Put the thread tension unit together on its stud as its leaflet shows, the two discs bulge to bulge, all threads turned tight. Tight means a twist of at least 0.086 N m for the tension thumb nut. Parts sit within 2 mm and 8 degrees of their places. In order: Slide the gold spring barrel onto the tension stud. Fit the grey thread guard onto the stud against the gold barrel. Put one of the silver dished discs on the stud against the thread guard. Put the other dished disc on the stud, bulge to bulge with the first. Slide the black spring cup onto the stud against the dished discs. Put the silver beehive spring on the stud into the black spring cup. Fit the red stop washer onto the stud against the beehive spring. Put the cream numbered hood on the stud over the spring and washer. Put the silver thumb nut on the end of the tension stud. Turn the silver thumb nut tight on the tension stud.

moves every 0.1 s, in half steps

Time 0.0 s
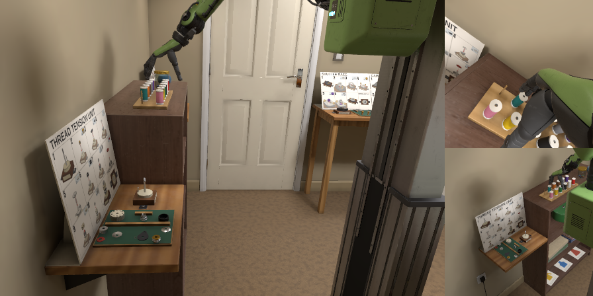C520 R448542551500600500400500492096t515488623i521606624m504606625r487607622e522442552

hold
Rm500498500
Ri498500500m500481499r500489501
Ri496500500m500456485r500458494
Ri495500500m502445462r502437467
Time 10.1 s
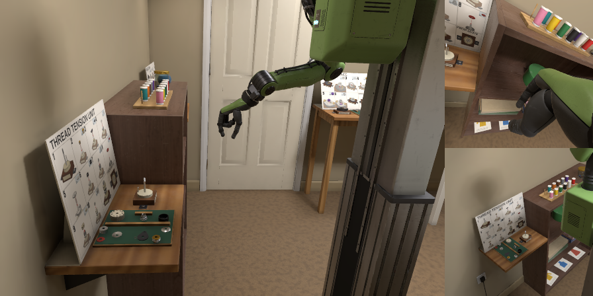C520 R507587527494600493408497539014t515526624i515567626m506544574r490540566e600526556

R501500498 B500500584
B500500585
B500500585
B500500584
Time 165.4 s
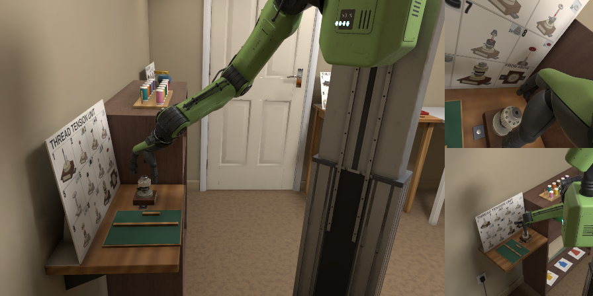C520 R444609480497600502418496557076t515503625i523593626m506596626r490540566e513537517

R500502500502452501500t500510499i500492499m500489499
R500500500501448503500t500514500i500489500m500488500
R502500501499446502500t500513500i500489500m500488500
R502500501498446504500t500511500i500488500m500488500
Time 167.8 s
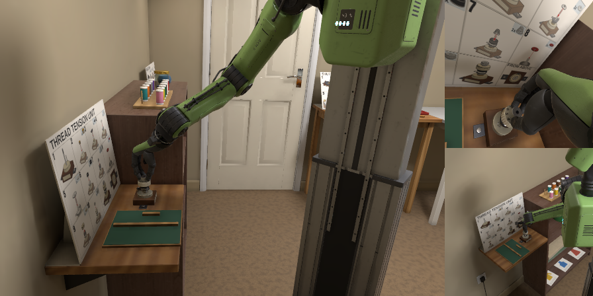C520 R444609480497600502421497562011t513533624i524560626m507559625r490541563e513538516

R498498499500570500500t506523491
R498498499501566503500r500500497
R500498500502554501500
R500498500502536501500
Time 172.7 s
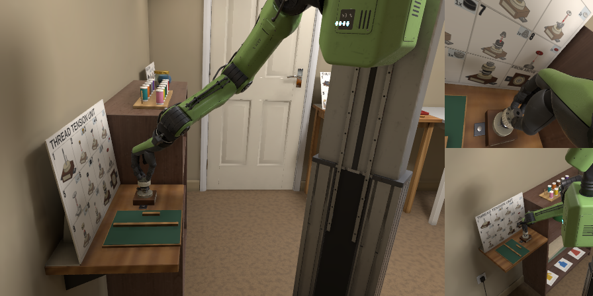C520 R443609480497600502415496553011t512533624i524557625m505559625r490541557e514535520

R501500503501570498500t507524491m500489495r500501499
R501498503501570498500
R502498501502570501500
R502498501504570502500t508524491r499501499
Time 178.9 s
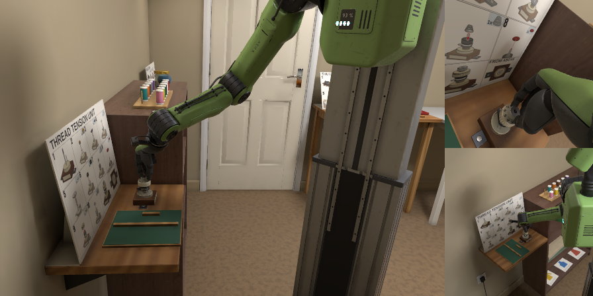C520 R444609481498600503444497583004t508537622i525560625m505552622r490543556e511542508

R493496495501536503500t509522492i497487496m500495499
hold
R494498498
hold
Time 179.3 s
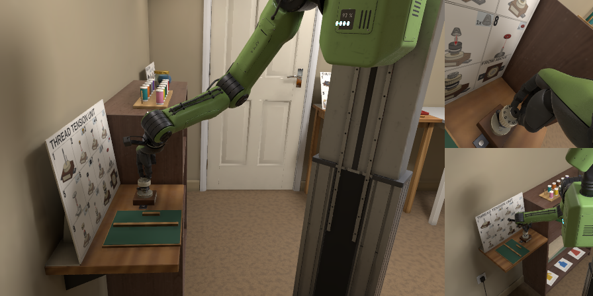C520 R444609481498600504458496591000t505543621i525560626m505551622r490543556e510544504

Rt512519493i497485495m500494497
Rt512516494i497486495m500495497
R492498492500500500500t510505499i498494498m501502500r500499503
Rt507490502i499504499m501512501r500499505
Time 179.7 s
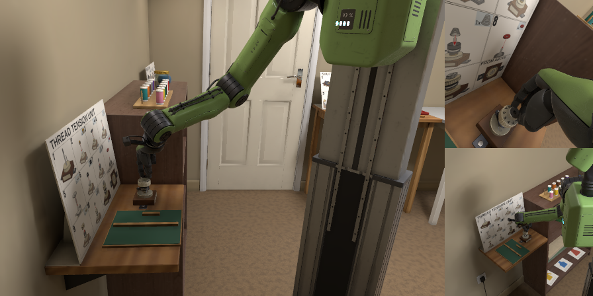C520 R444609481499600504459495591000t505542621i524560626m506554623r490542558e510544503

R494500493t509482504i500508500m501512502r500497507
Rt511481504i500509500m500513502r500498507
Rt510486502m500507501r500499505
Rt504495500i500502500
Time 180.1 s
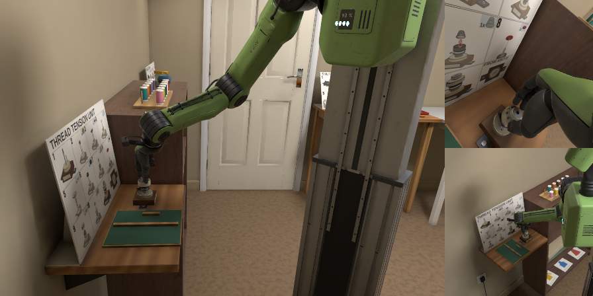C520 R443609480498600504458496591029t515524625i524569626m506568625r490540565e509544503

Rt500501500
R502500501500494500500
R501500503500482500500
R499500502498468499500t499501500
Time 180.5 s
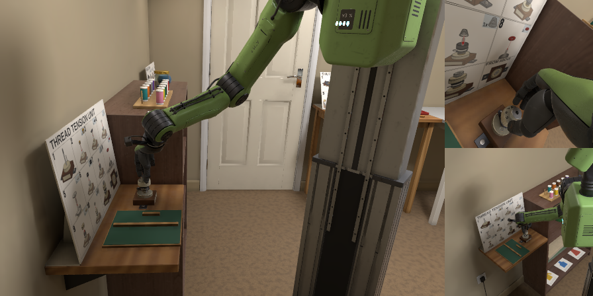C520 R444609480498600504450496587029t516525625i524569626m506568625r490540566e510543505

R500500500498450499500
R501498498500438500500
R501500498500434500500
R501500498501434503500
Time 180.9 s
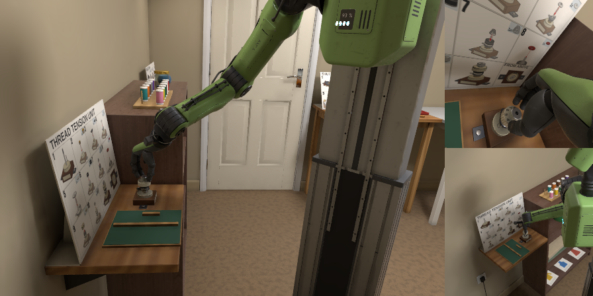C520 R443609480497600503418496557029t515525625i524569626m506568625r490540566e513538515

R501500498501434503500
R502500501501434503500
R502502501500434504500
R502500501498440504500
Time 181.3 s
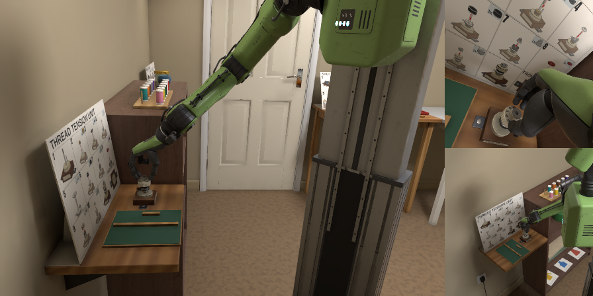C520 R443609480494600502401494512029t515525625i524569626m506568625r490540566e513528527

R502500501499452502500
R503500499499468502500t500506500i500494500m500495500
R501500498499486502500
R500500500500496500500t500506500i500494500m500495500
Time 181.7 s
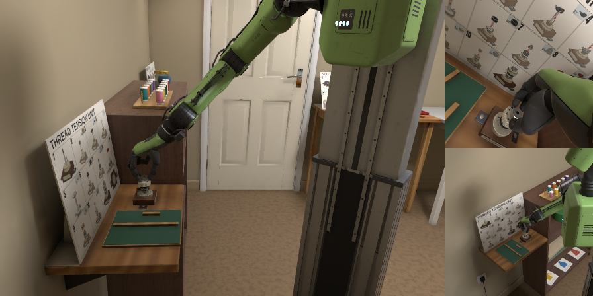C520 R444609480493600500401493492019t515530625i524564626m506564625r490540566e512523531

Rt500505500i500494500m500495500
Rt500505500i500494500m500495500
Rt500500499m500495500
Rt500505498i499497499m500499499
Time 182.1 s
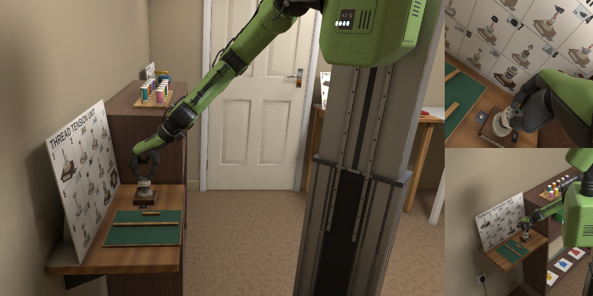C520 R444609480493600500401493492014t515531625i525560626m506560626r490540566e512523531

Rt501515495i498493497m500495497r500500498
Rt502525491i497489495m499491495r500500497
Rt503527490i497487495m499489495
R500498500r500500497
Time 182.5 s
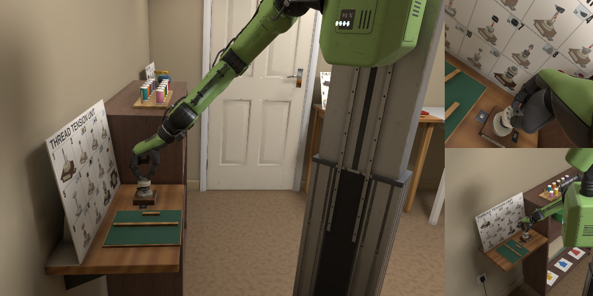C520 R444609480493600500401493492011t515534624i524560626m505560625r490540563e512523531

Rt503525490i498486495r500500497
R497498501500506500500
R498498499500518500500r500500497
R498500499499536497500
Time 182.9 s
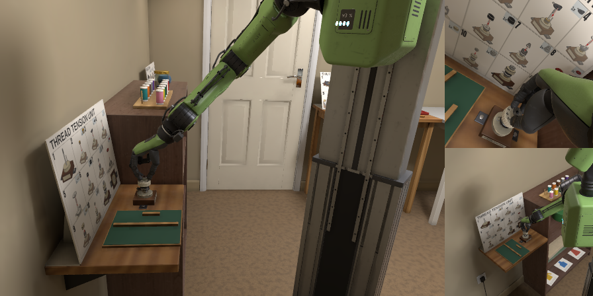C520 R444609480493600500400493497011t514534624i525559625m505560625r490540560e512524530

R498500499499554497500
R497500501499566497500t505525490i497488495r500501498
R497500501499570497500t507523491i497489496
R497498501499570497500
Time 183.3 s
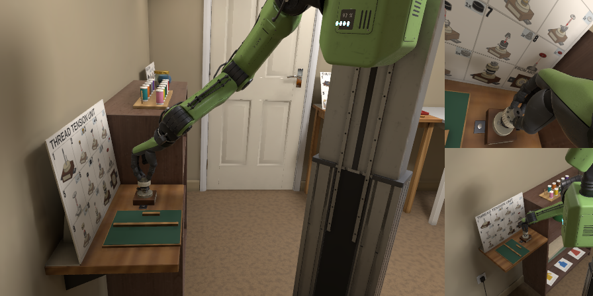C520 R444609480496600502411496546010t509534624i525559625m505560625r490541557e514533522

R497498501501572498500t511525491i497488496r500501499
R498498499501570498500i496487495
R498498499500570500500t513525491r500501499
R498498499502566501500
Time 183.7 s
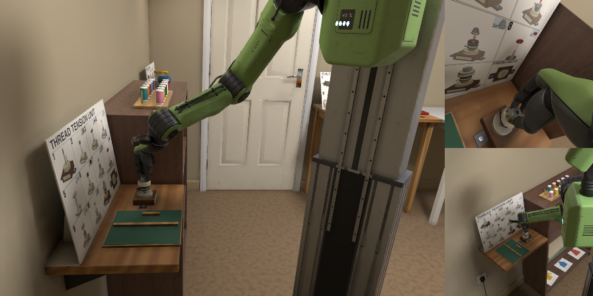C520 R444609480498600503445496584008t509535624i524560626m505557624r490542556e511542509

R500498500502552501500t515525490i497486494r500501499
R499498497501534503500
R497498497501516503500t516524490i497484494m500494497
R496498498500506500500
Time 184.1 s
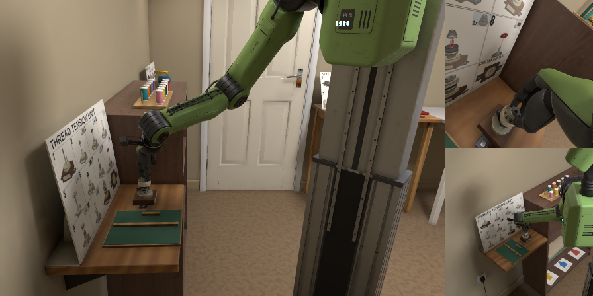C520 R444609480498600504465495593006t509536623i525560626m505555623r490543555e509544502

Ri496483493m500496498
hold
Rt511514495i497489496m500498499
Rt502502500i499498500m500499500
Rt500499500i500502500m500501500
Rt500498500i500503500m500503500
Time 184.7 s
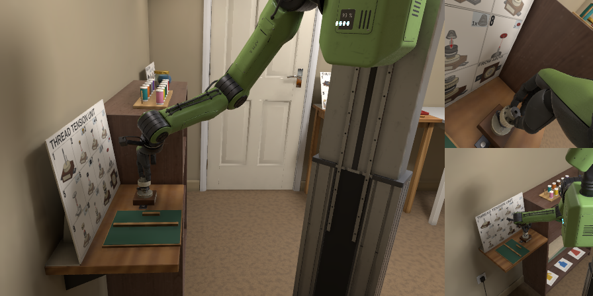C520 R444609480499600505465495594009t508534623i525562626m505556623r490543555e509544501

Rt501497500i500504500m500504500
Rt503494500i499506500m500507501r500499502
Rt505486500i499511499m500516501r500499505
Rt506487500i499508499m501516501r500498507
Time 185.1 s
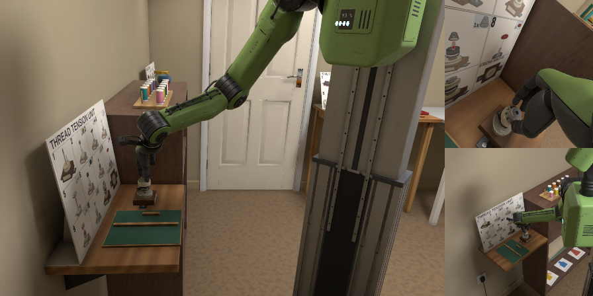C520 R444609480498600504465495594030t511525623i524571625m505569624r490542559e509544501

R500500500t504492501m501509501r500498506
Rt502498501m501501501r500499505
hold
Rt501501500m500499500r500500502
hold
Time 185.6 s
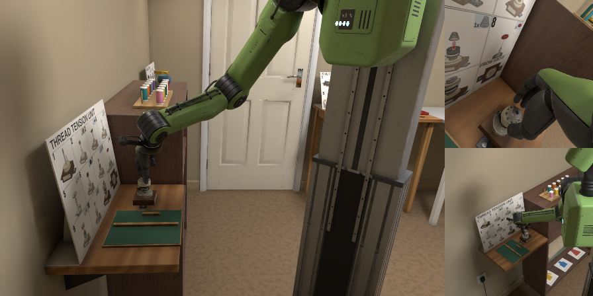C520 R444609480498600504465495594038t514520624i524573625m506573625r490540565e509544501

Rr500500501
hold
R500492500500498500500
R501474498504498502500
R504458500505494504500
R512456498502484505500
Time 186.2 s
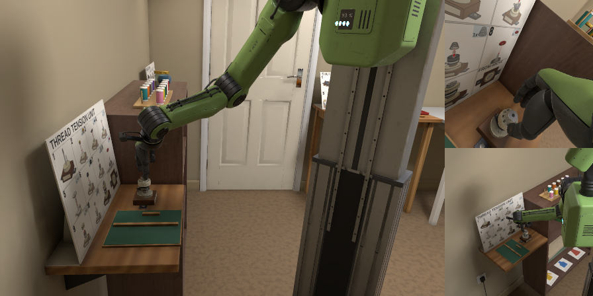C520 R444604480497600506463493593037t515521624i524573625m506573625r490540566e508543503

R518464499500474504500
R520476498501468503500
R520482498499466502500
R522488499499466502500
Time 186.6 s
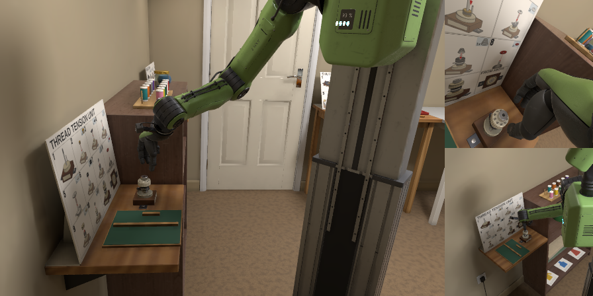C520 R448598480493600505444492582037t515521624i524573625m506573625r490540566e511539513

R522490499500466500500
R523490497500466500500
R521490496500466500500
R523490497501466498500
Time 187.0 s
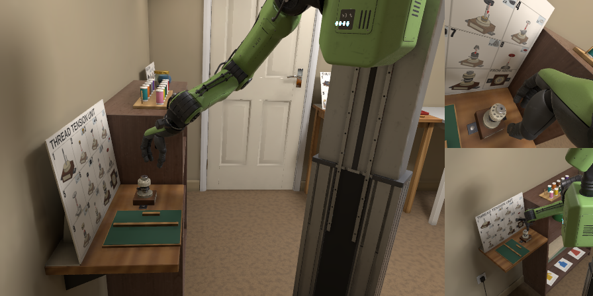C520 R452596479492600503425492566037t515521624i524573625m506573625r490540566e513532523

R523490497503466497500
R520490498503466497500
R520492498503468497500
R517494496503476497500
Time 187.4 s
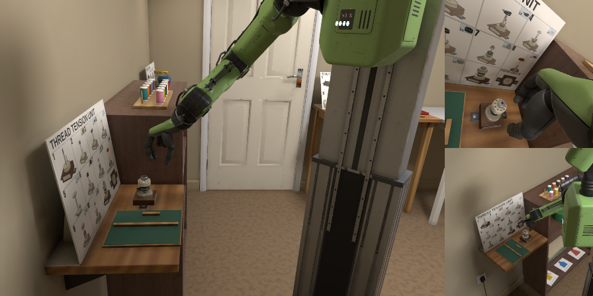C520 R457593479493600504411492545037t515521624i524573625m506573625r490540566e513524530

R512494497501482498500
R507496499501488498500
R506498501501494498500
hold
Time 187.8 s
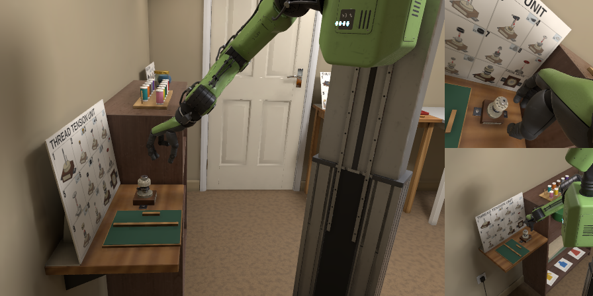C520 R459592479494600504407493536037t515521624i524573625m506573625r490540566e512520533

R501500498500498500500
hold
R500500500
hold
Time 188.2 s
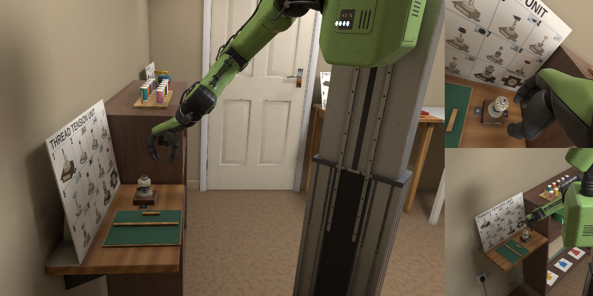C520 R459592479494600504407493535037t515521624i524573625m506573625r490540566e512520533

hold
hold
hold
hold
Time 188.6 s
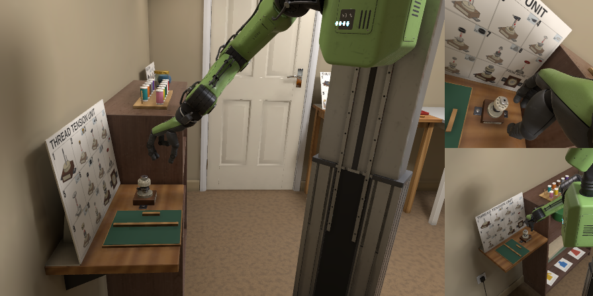C520 R459592479494600504407493535037t515521624i524573625m506573625r490540566e512520533

hold
hold
hold
hold
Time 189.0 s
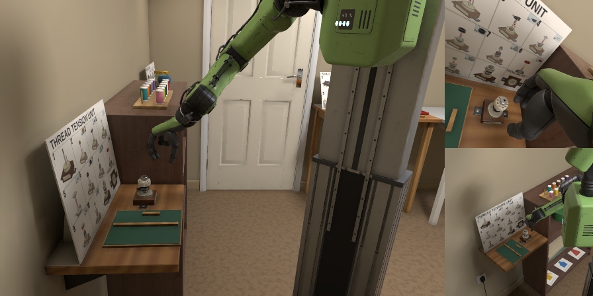C520 R459592479494600504407493535037t515521624i524573625m506573625r490540566e512520533

done
